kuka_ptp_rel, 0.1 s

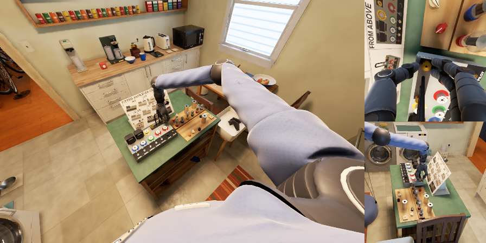R joints 83 18 -108 72 -68 -1 -66, 887 -68 930, 0 0 -100, -86 -51 0, 27, tips 0 -26 176, 15 24 178, -15 24 178. Torso joints 920. Base. Head -17 49. Camera 150 -12 1736, 62 -20 -76, -29 -96 1

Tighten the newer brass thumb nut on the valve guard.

PTP_REL {A1 0.24, A2 -0.17, A3 -0.68, A4 -0.03, A5 0.49, A6 0.36, A7 -3.63}
GRIP(27.1)
